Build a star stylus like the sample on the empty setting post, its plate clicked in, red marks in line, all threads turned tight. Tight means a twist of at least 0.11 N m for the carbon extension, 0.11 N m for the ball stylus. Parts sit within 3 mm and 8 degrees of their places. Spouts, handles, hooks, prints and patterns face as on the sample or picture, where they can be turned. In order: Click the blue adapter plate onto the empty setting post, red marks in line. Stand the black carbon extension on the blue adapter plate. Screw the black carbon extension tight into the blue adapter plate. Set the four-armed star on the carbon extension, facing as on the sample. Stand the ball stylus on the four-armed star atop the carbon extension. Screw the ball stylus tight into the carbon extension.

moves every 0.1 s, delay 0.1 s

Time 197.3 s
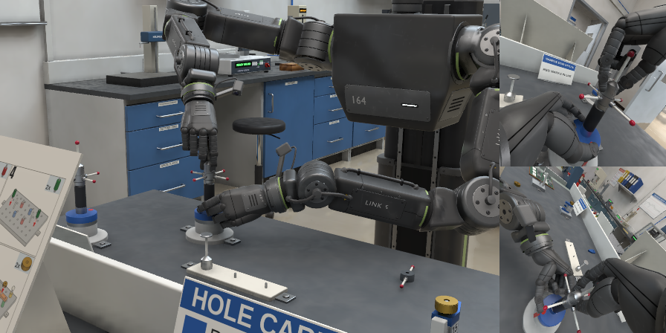C514 R480574535500600499511499401001t506530604i521549606m505538558r491534552l482534547e461511628 L482594535436541565572502570024t513485604i513435605m505463562r492466556l482467550e600590524

Rt510510496 Li492491500
hold
Rt509512496i497487495 Lt499500501
Rt508512496 Lt498500501
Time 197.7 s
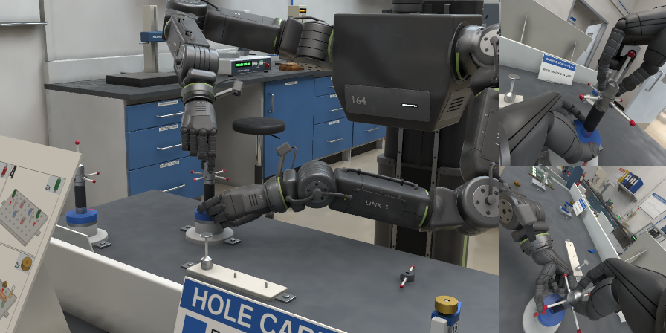C514 R480575535500600499511499401003t509528604i518551606m505538558r491534552l482534547e461511628 L482594534436541565572502570023t513486604i513436605m505463562r492466556l482467550e601590524

hold
Rt503508497i500491496
Rt502500499i501500499
Rt501494500i501505500
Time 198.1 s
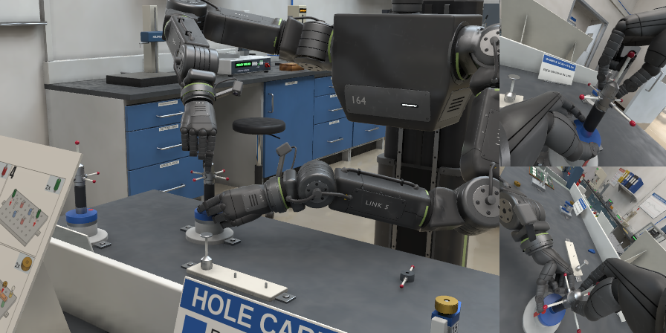C514 R480575535500600499511499401004t512527604i513551606m505538558r491534552l482534547e461511628 L482594534436541565572502570023t513486605i513436606m505463562r492466556l482467550e601590524

hold
Ri500503500
Rt501499500i499501500
hold
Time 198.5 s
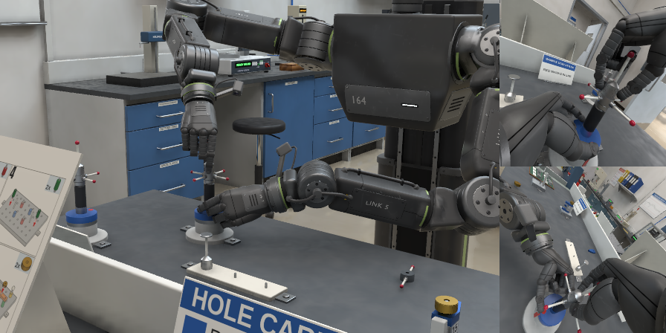C514 R480575535500600499511499401012t513522604i514555605m505538558r491534552l482534547e461511628 L482594534436541565572502570023t513485605i513436606m505463562r492466556l482467550e601590524

Rt499500500i501500500
Rt499500500i500501500m500500501r500500501l500500501 Lt499500499
Ri499501500m500500502r500500502l501499503
Rt501500500m500499504
R500501499i499500500m500500502r500500502
R502501499l500500501
Rm500500501 Li492491498
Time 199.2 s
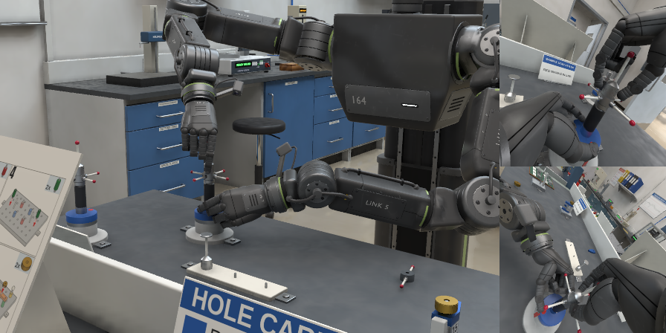C514 R480575535500600499511499401012t513522604i513556605m506537561r492534555l482533549e461511628 L482594535436541565572503570023t513485604i513436606m505463562r492466556l482467550e601590524

R502500500
hold
R500500500m500499501 Li492491499
Lt499496500i498500500
Lt500491499i500507500m500500498r500500498l500500498
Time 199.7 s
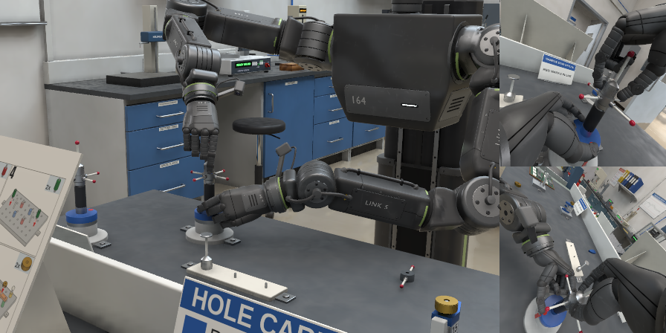C514 R480575535500600499511499401012t513522604i513556605m506537562r492534555l482533550e461511628 L482594535436541565572502570024t513486604i513436605m505463562r492466556l482467550e600590524

Rt499504500i500495500 Lt501486498i501513499m500500497l501500498
Lr500500497
Rt500504500i501495500 L500509501t498489498i498509498m500500497l501499498
Rt500499500i501494500 L500509502t498492499i498506499m500500497r500500498
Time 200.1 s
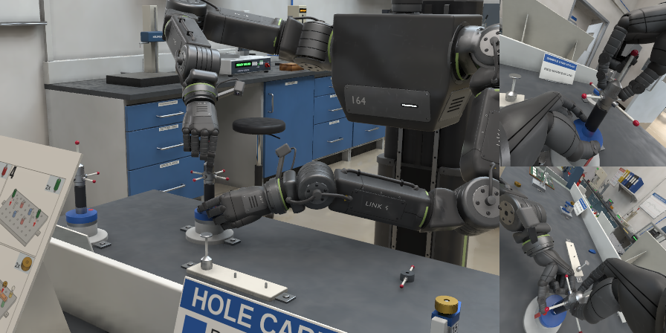C514 R480575535500600499511499401008t512524604i513553606m506536562r492534555l482533550e461511628 L482595534436541565571502570022t516485604i516438605m505463560r492466553l483467548e601590524

Rt501503499i501496499 L500510502t498494499i498504499r500500498l500500498
Rt501509498i501491497m500500498r500500499l500500499 Lt497496500i497502500m500500497r500500498l500500498
Rt501514496i502488495m500500497r500500497l501500498 L500510502t497497500i497501500m500500499r500499498
Rt501511497i501490496 Lt496498500m500500501r500499500l500499500
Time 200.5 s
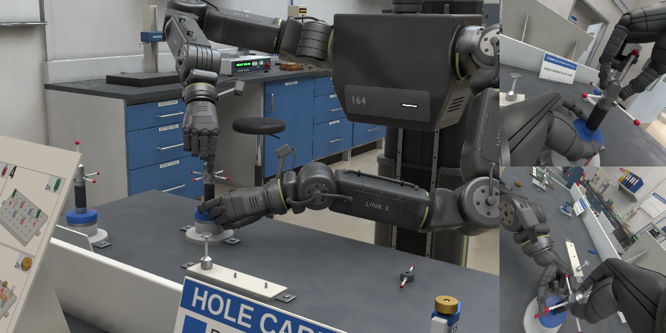C514 R480575535500600499511499401007t513524604i513551605m506536562r492534555l482533549e461511628 L482595534436541565571502570022t516485605i516437605m505463556r492466551l482466546e601590524

Rt501511497m500500497l501500498 L499511502i496500500m500500502l500500501
Rr500500498l500500498 Li496501500m500500503r500500502l500500502
Rm500500497r500500498 Li496500500l500501502
Lm500500502r500500502
Rr500500498l500501498 Lt496499500
Lm500500501l500500501
Lm500500501
Rm500500497r500501498l500501498 Lr500501501
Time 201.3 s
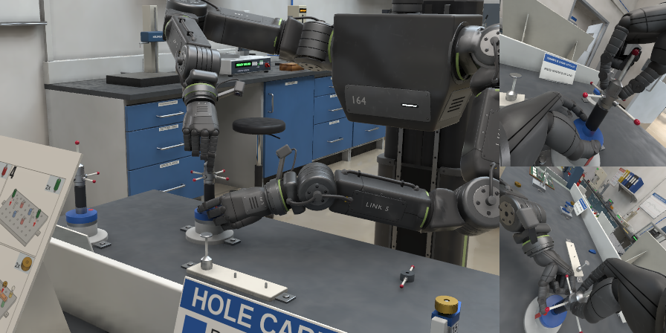C514 R481575535500600499511499401006t513525604i513551605m505537559r492534550l482534545e461511628 L482595534435541565571502570022t517485605i517437605m505463560r492465553l482467548e601590524

Lt496499500
hold
hold
Rm500500497r500501499
hold
Li496499500m500500501
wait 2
Rt501508498i502492498m500500501r500500501l500500501
Rt500496500i500504500m500500502
Rt498495500i501505500m500500503r500499502l500499502
Rt495497500i505503500r500499502
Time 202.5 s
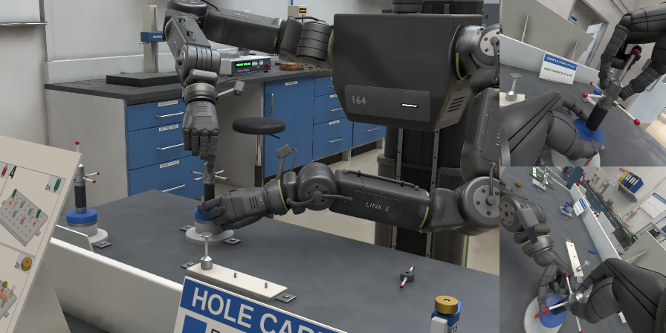C514 R480575535500600499511499401008t513524604i514552605m505536558r492536548l482535544e461511628 L482595534436541565571502570022t517485605i517437605m505463561r492466554l482467549e601590524

Rt490501500i509499500m500500502l501499502
Rt489505500i511495500r500500502
Rt492507500i507494500m500500502
Rt500509500i501491499l500500501
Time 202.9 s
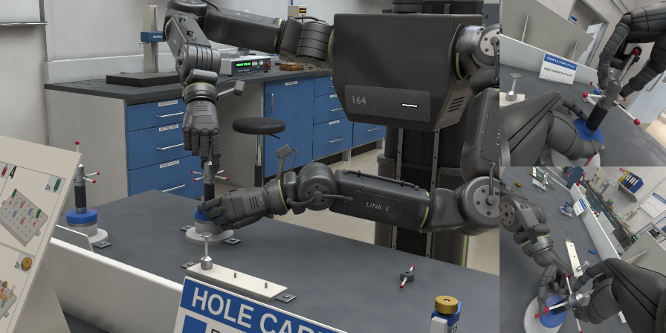C514 R480575535500600499511499401008t502524604i524552605m505536560r492535551l482533546e461511628 L482595534436541565571502570022t517485605i517437605m505463561r492466554l482467549e601590524

Rt508513498i494487496r500500501
Rt512515497i492484494
Rt513509499i494490496m500500501
Rt513509498
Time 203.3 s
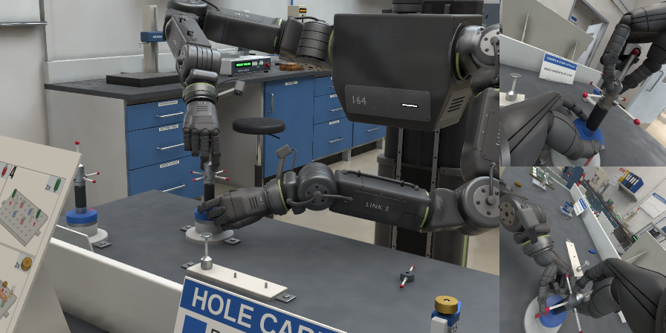C514 R481575535500600499511499401000t503530604i521546605m505536561r492535552l482533547e461511628 L482595534436541565571502570022t517485605i517437605m505463561r492466554l482467549e601590524

Rt513510497i497490495l500500501
Rt512512496i497489495m500501501r500500501
Rt511514495i497488494
Ri496487494
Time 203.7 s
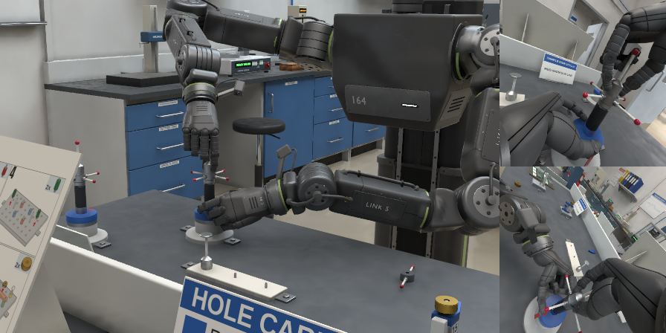C514 R480575535500600499511499401003t507527605i519548605m505536563r492535552l482533547e461511628 L482595534436541565571502570022t517485605i517437605m505463561r492466554l482467549e601590524

Rt509515494
Rt509516494
hold
Rt502499500i499502500
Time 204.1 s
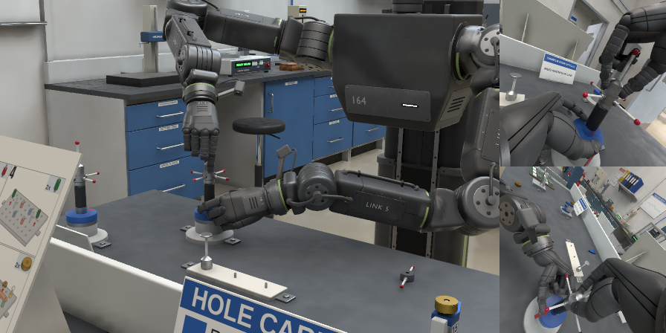C514 R480575535500600499512499401005t512526605i514549605m505537563r492535553l482533548e461511628 L482595534436541565571502570022t517485605i517437605m505463561r492466554l482467549e601590524

Rt501496500i499505500
Rt501495500i499506500
Rt497496500i502504500
Rt492500500i508501500
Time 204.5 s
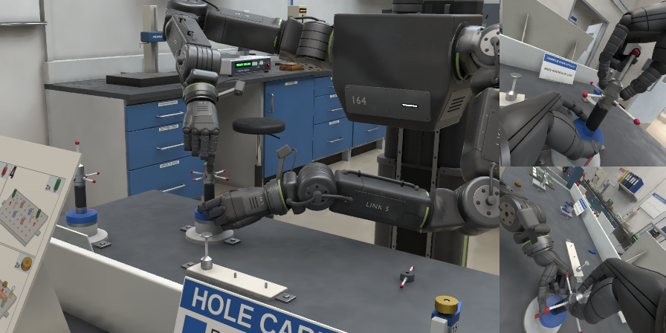C514 R481575535500600499511499401011t513522605i513554605m505537563r492535553l482533548e461511628 L482595534436541565571502570022t517485605i517437605m505463561r492466554l482467549e601590524

Rt488504500i512496500
Rt488506500i511494500
Rt495508499i504492499
Rt505512498i497489497
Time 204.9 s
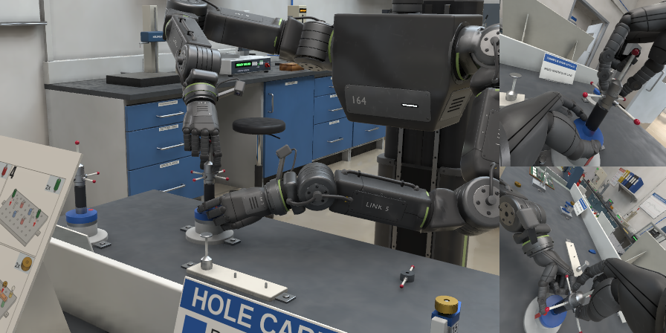C514 R481575535500600499511499401007t501525605i525551605m505537563r492535553l482533548e461511628 L482595534436541565571502570022t517485605i517437605m505463561r492466554l482467549e601590524

Rt512515497i493485495
Rt514510499i494489496
hold
Rt512509498i494490495
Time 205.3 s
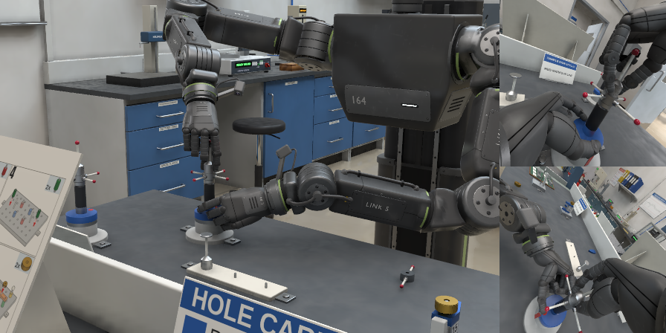C514 R480575535500600499511499401000t504530604i523545605m505537563r492535553l482533548e461511628 L482595534436541565571502570022t517485605i517437605m505463561r492466554l482467549e601590524

Rt512511497
Rt512512495
Rt512513495i496488494
Rt512514494
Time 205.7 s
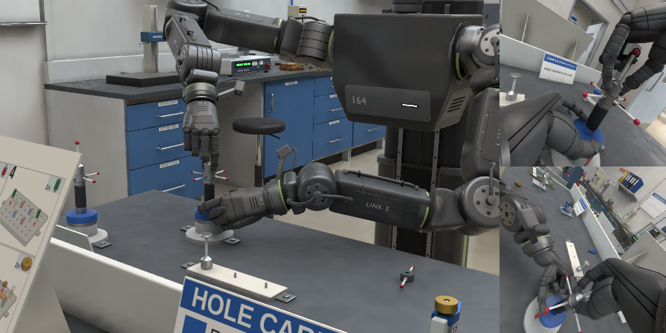C514 R481575535500600499512499401002t506528604i519547605m505537563r492535553l482533548e461511628 L482595534436541565571502570022t517485605i517437605m505463561r492466554l482467549e601590524

hold
Rt511516494
Rt506499500i498502500
Rt506496500i498505500
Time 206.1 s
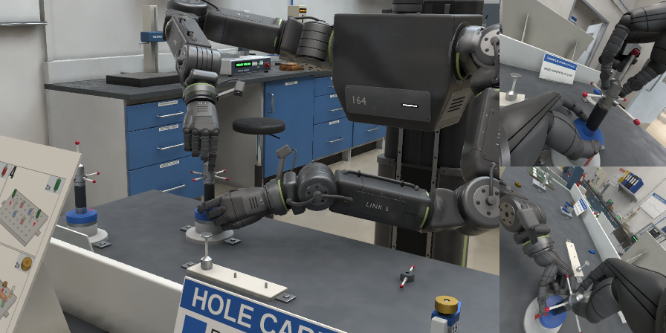C514 R481575535500600499512499401004t509526604i515549605m505537563r492535553l482533548e461511628 L482595534436541565571502570022t517485605i517437605m505463561r492466554l482467549e601590524

Rt505495500i498506500
Rt500496500i500504500
Rt493499500i505502500
Rt488502500i510498500
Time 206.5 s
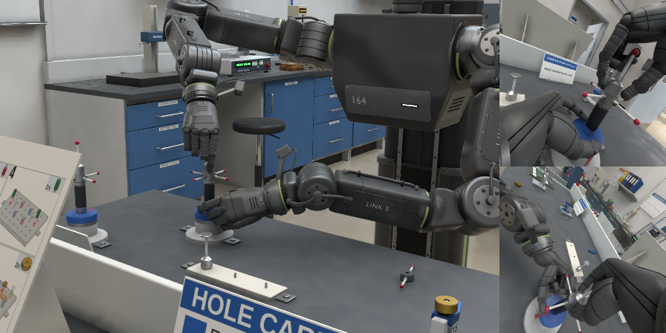C514 R481575535500600499511499401012t513521604i513555605m505537563r492535553l482533548e461511628 L482595534436541565571502570022t517485605i517437605m505463561r492466554l482467549e601590524

Rt488506500i512495500
Rt493507500i507493500
Rt502510499i500490498
Rt509514499i493486496
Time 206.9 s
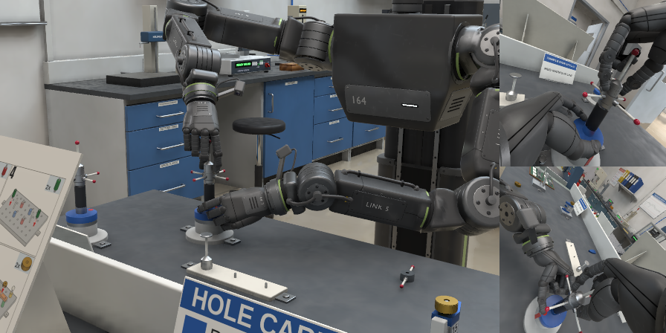C514 R481575535500600499511499401004t500526604i525549605m505537563r492535553l482533548e461511628 L482595534436541565571502570022t517485605i517437605m505463561r492466554l482467549e601590524

Rt512515497i492485494
Rt513509499i495490496
Rt513509498i496491496
Rt514510497
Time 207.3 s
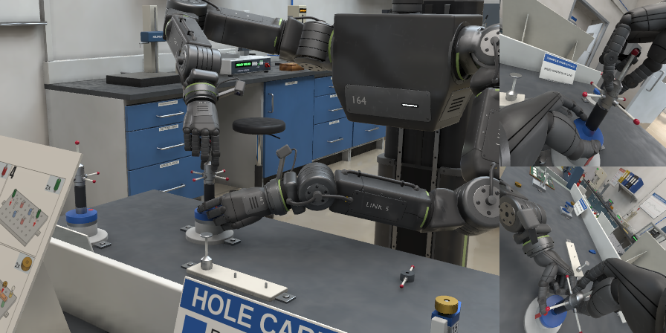C514 R481575535500600499512499401000t503529604i521546605m505537563r492535553l482533548e461511628 L482595534436541565571502570022t517485605i517437605m505463561r492466554l482467549e601590524

Rt513511496i496489495
Rt513512495
Rt513513495i496488494
Rt513515495
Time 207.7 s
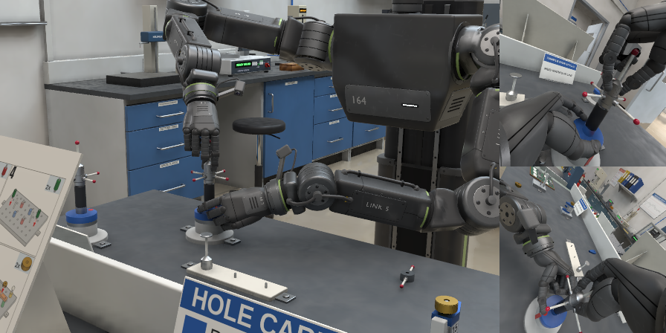C514 R481575535500600499512499401002t505527604i519547605m505537563r492535553l482533548e461511628 L482595534436541565571502570022t517485605i517437605m505463561r492466554l482467549e601590524

hold
hold
Rt504498500i499503500
Rt503495500i499506501
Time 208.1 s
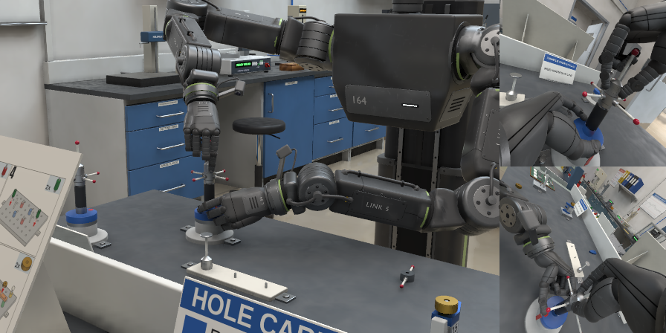C514 R481575535501600499512499401005t511526604i514549605m505537563r492535553l482533548e461511628 L482595534436541565571502570022t517484605i517437605m505463561r492466554l482467549e601590524

Rt501495500i499506500
Rt495497500i503503500
Rt490501500i508500500
Rt487504500i511496500
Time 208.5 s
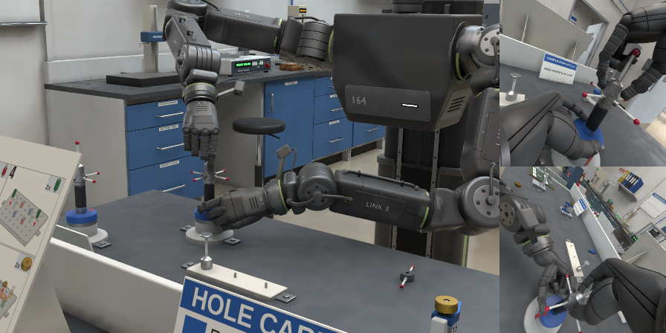C514 R481575535500600499511499401012t511521605i515555605m505537563r492535553l482533548e461511628 L482595534436541565571502570022t517485605i517437605m505463561r492466554l482467549e601590524

Rt491507500i510494500
Rt498509500i503492499
Rt507513499i496488497
Rt511515497i492484494
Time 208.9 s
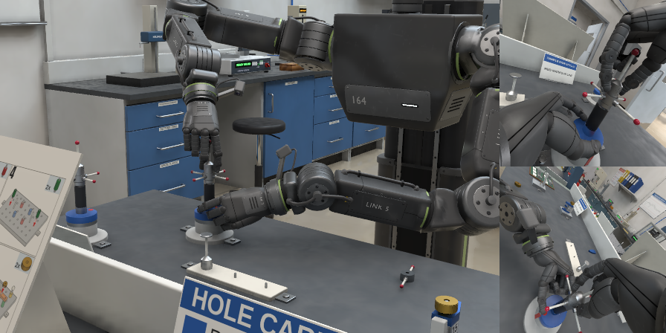C514 R481575535500600499511499401002t501528605i524548605m505537563r492535553l482533548e461511628 L482595534436541565571502570022t517485605i517437605m505463561r492466554l482467549e601590524

Rt513509498i494489496
hold
Rt513510497
Ri496489494
Rt513512496
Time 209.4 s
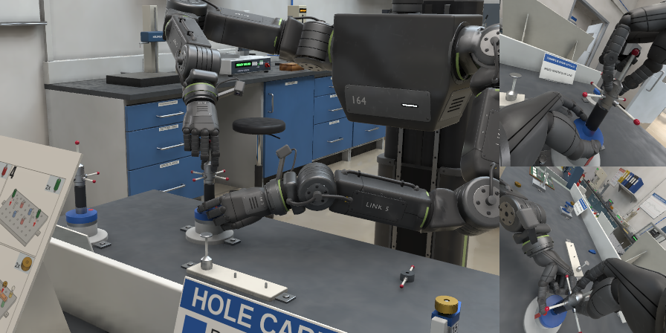C514 R480575535500600499512499401000t504529604i521546605m505537563r492535553l482533548e461511628 L482595534436541565571502570022t517485605i517437605m505463561r492466554l482467549e601590524

Rt513513495i496488494
hold
Rt513514495
Rt513515495
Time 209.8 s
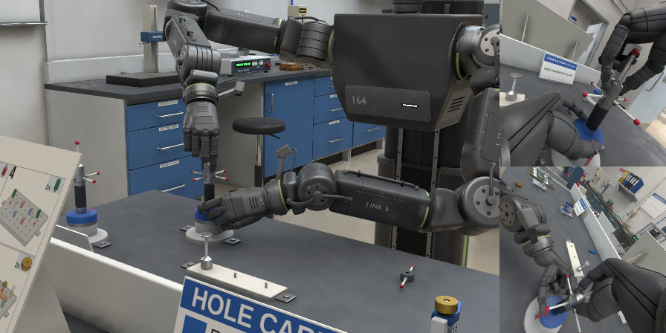C514 R481575535500600499512499401002t504528603i517548605m505537563r492535553l482533548e461511628 L482595534436541565571502570022t517485605i517437605m505463561r492466554l482467549e601590524

Rt509497501i496504501
Rt510494501i496506501
Rt509493501i496507500
Rt502496500i501504499
Rt493499500i507501500
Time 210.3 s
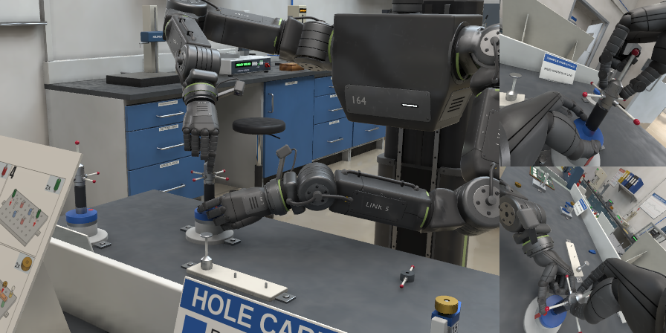C514 R481575535500600499512499401010t513523605i513553606m505537563r492535553l482533548e461511628 L482595534436541565571502570022t517485605i517437605m505463561r492466554l482467549e601590524

Rt488503500i511497500
Rt488506500i511494500
Rt494508499i505493499
Rt503511499i498490498
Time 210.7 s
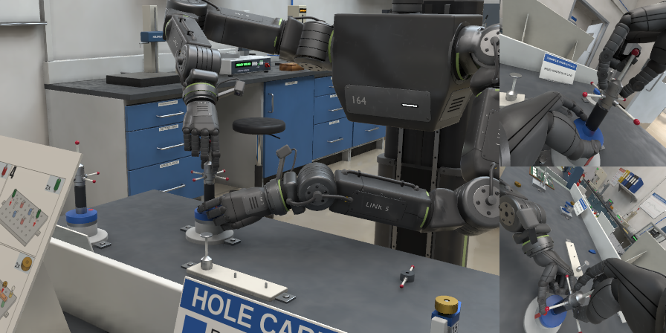C514 R481575535500600499511499401009t502523605i523552605m505537563r492535553l482533548e461511628 L482595534436541565571502570022t517485605i517437605m505463561r492466554l482467549e601590524

Rt511515498i493486496
Rt512514497i493485494
Rt513509499i495490496
Rt513509498
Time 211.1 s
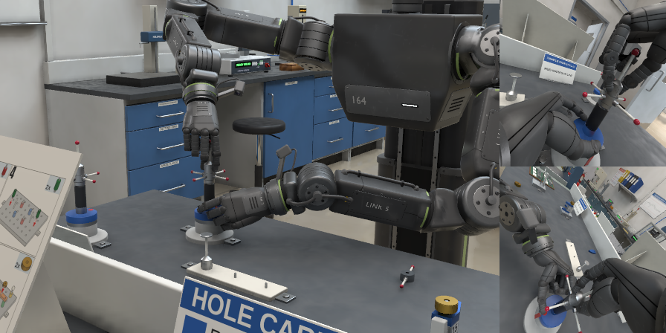C514 R480575535500600499511499401000t503530604i522545605m505537563r492535553l482533548e461511628 L482595534436541565571502570022t517485605i517437605m505463561r492466554l482467549e601590524

Rt513510497i495489495
Rt512512496
Rt513513495i496488494
Ri496488494
Rt513514495
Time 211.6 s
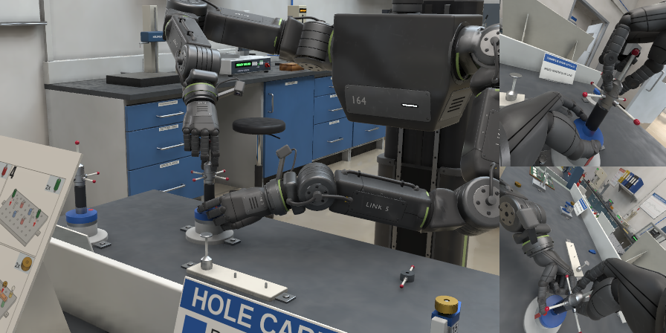C514 R481575535500600499512499401000t504529604i520546605m505537563r492535553l482533548e461511628 L482595534436541565571502570022t517485605i517437605m505463561r492466554l482467549e601590524

hold
hold
Rt509508497i498492496
Rt510498500i497502499
Rt510492501i496508500
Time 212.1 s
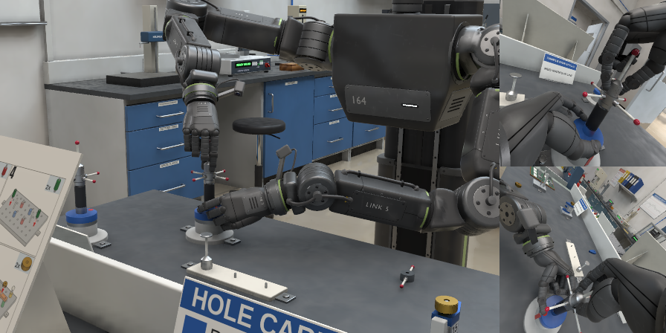C514 R481575535500600499512499401002t504528603i516548605m505537563r492535553l482533548e461511628 L482595534436541565571502570022t517485605i517437605m505463561r492466554l482467549e601590524

hold
hold
Rt500498500
Ri501500500
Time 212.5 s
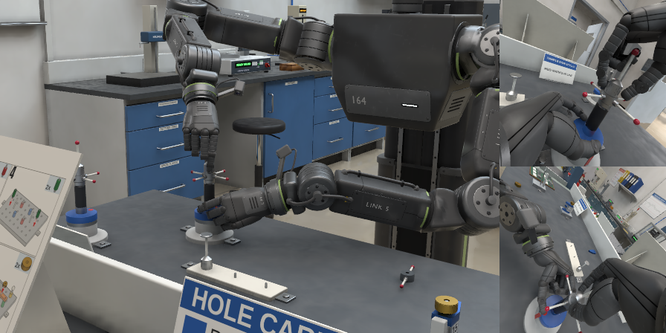C514 R481575535500600499512499401013t514521604i512555605m505537563r492535553l482533548e461511628 L482595534436541565571502570022t517485605i517437605m505463561r492466554l482467549e601590524

Rt500501500i500499500
Rt500501500i500501500r500500501l500500501
Rr500500502
Rm500499499l500500501
Rt499504500i500496500r500499502l501499502
Ri500496500
Rt499504500
Rt500504500i500496500
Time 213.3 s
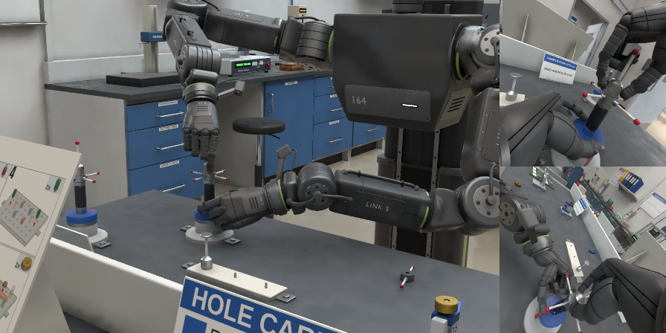C514 R481575535500600499511499401009t513523604i513554605m505536562r492534555l482533550e461511628 L482595534436541565571502570022t517485605i517437605m505463561r492466554l482467549e601590524

Rt500499500i500496500
hold
Rt500504499
Rt501510498i501492497m500500498r500500498l500500498
Rt501516496i502487495m500500497
Ri502486495r500500497l501500498
Rt501510497i502490496m500500497l501500498
Rr500500498
Rm500500497r500500498l500500498
Ri501490497r500500498l500500498
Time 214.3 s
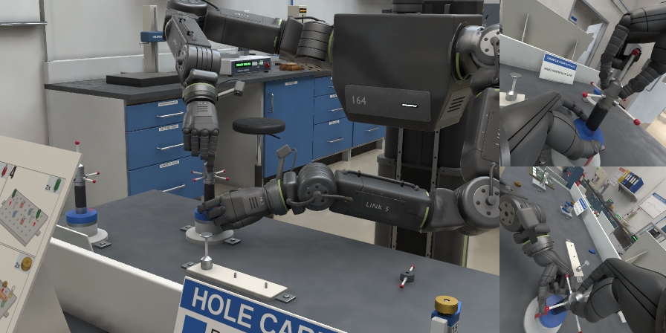C514 R480575535500600499511499401005t513526604i514550605m505537559r492534551l483532546e461511628 L482595534436541565571502570022t517485605i517437605m505463561r492466554l482467549e601590524

hold
Rm500500497r500500498l500500498
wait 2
Rt500511497i502488496m500500497r499501498l500501499
Rt500513496i502487495
Rt501514496i503486495
Rm500500497r500501499l500501499
hold
Rr500501499
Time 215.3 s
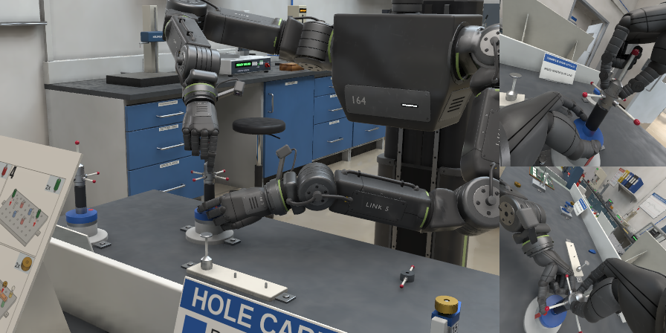C514 R480575535500600499511499401005t513526604i514550605m505536556r491534548l482534543e461511628 L482595534436541565571502570022t517485605i517437605m505463561r492466554l482467549e601590524

Rt501508497i501492497m500500502r500499501l500499501
Rt500496500i500504500m500500503r500499502l500499502
Rt498495500i501505500m500500504r500499503
Rt494497500i505503500m500500503l501500502
Rt490501500i509499500m500500503r500500502l501500502
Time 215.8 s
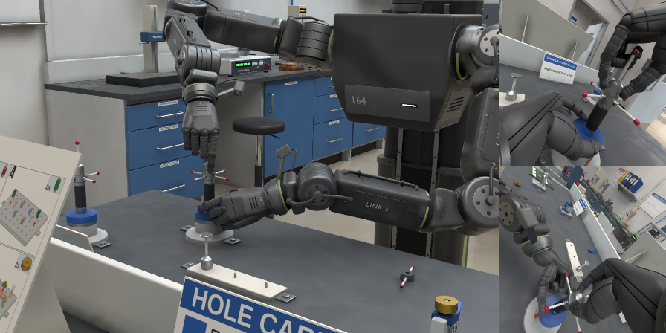C514 R480575535500600499511499401009t513524604i515553605m505536557r492534549l482533544e461511628 L482595534436541565571502570022t517485605i517437605m505463561r492466554l482467549e601590524

Rt489505500i510495500
Rt493507500i507493500r500500502
Rt500509500i500491499m500501502l500500501
Rt509513498i494487496
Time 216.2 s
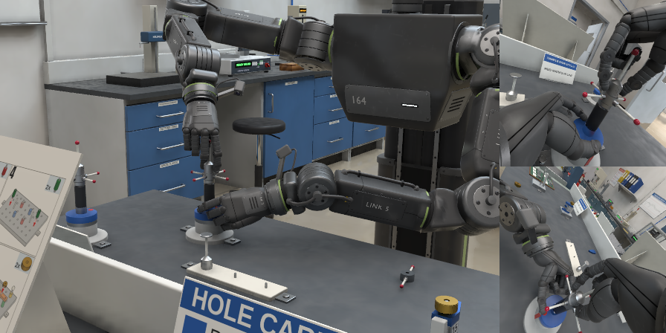C514 R480575535500600499511499401005t502526604i526550606m505536559r492534551l482533546e461511628 L482595534436541565571502570022t517485605i517437605m505463561r492466554l482467549e601590524

Rt512515497i491485494
Rt514510498i494489496l500500501
Ri495490496
Rt513511497
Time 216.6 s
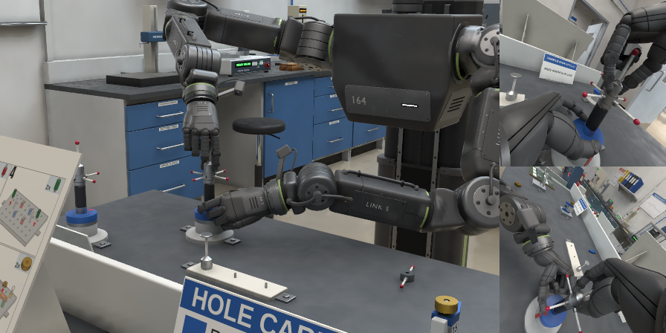C514 R481575535500600499511499401000t504530604i521546605m505537561r492534552l482533547e461511628 L482595534436541565571502570022t517485605i517437605m505463561r492466554l482467549e601590524

Rt513512496i495488494r500500501
Rt513513495m500500501
Rt513514494i495487493
Rt513515494
Ri496487494
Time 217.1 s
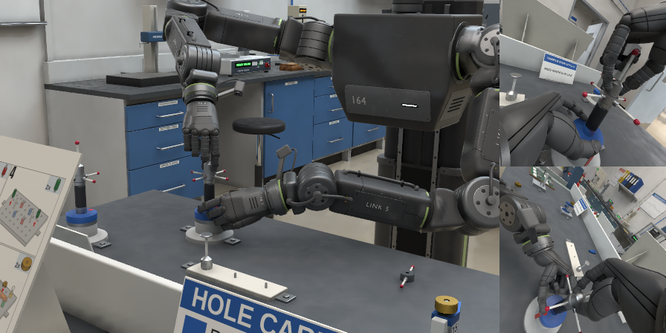C514 R481575535500600499512499401001t505528604i519547605m505537562r492534553l482533548e461511628 L482595534436541565571502570022t517485605i517437605m505463561r492466554l482467549e601590524

hold
Rt510498501i495504500
Rt511495501i497506500
Rt510494501i497506500
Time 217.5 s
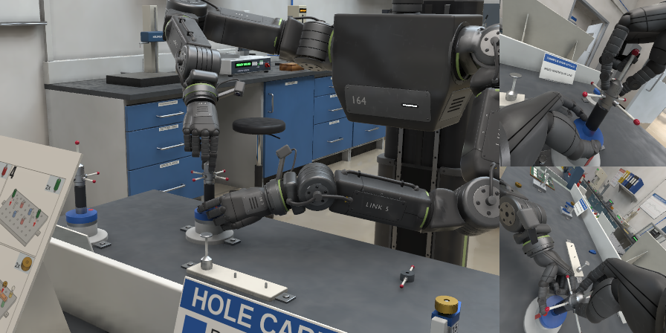C514 R481575535500600499512499401005t507526604i514551606m505537562r492534553l482533548e461511628 L482595534436541565571502570022t517485605i517437605m505463561r492466554l482467549e601590524

Rt502497500i502503500
Rt492500500i508500500
Rt487504500i512497500
Rt488507500i511495500
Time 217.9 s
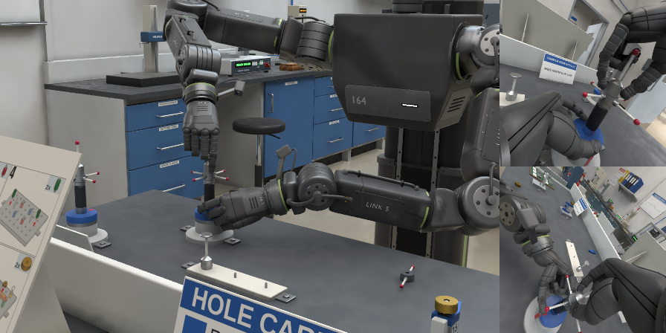C514 R481575535500600499511499401011t509522605i518554605m505537562r492534553l482533548e461511628 L482595534436541565571502570022t517485605i517437605m505463561r492466554l482467549e601590524

Rt496508499i505493499
Rt506512499i497488498
Rt512514497i492484495
Rt514510499i493488496
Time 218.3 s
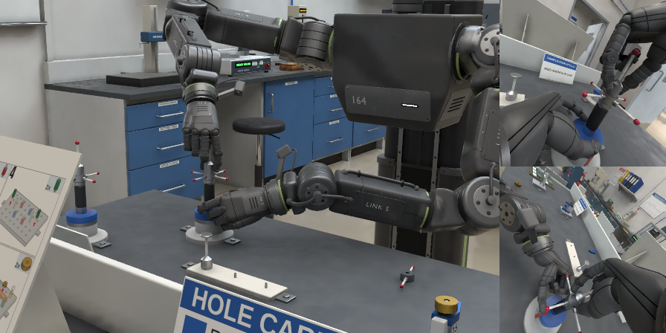C514 R480575535500600499511499401000t503529604i524545605m505537562r492534553l482533548e461511628 L482595534436541565571502570022t517485605i517437605m505463561r492466554l482467549e601590524

Rt513510498
Rt513510497i494490495
Rt513512496
Ri494489494
Rt513514495
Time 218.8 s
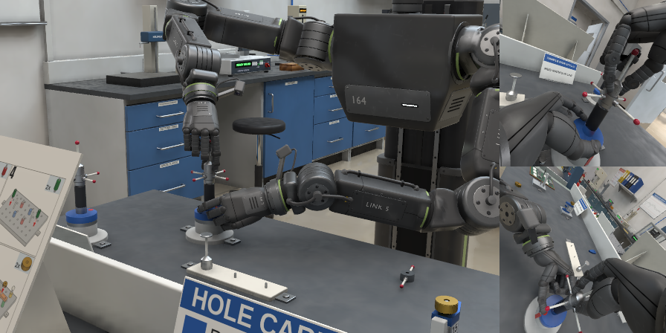C514 R481575535500600499512499401000t505529604i522546605m505537562r492534553l482533548e461511628 L482595534436541565571502570022t517485605i517437605m505463561r492466554l482467549e601590524

Rt513515494
hold
Ri498486494
Rt510514495i498487494
